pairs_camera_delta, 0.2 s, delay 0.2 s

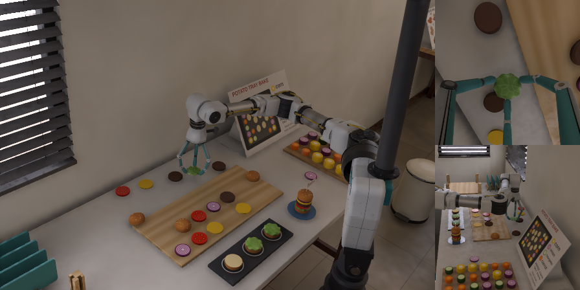R -95 96 1790, -10 83 55, -6 54 -84, 53, tips 0 -33 199, 29 16 199, -29 16 199. Base. Camera 1113, 9 -84 -54

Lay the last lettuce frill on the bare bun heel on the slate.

position x=+40 y=+58 z=-97 rotation rx=-0.4 ry=+0.1 rz=-0.3 grip=-14 thumb thumb_x=+0 thumb_y=+3 thumb_z=-1 index index_x=-4 index_y=-2 index_z=-1 middle middle_x=+3 middle_y=-2 middle_z=-1 | base forward=+0 left=+0 turn_left=+0.0
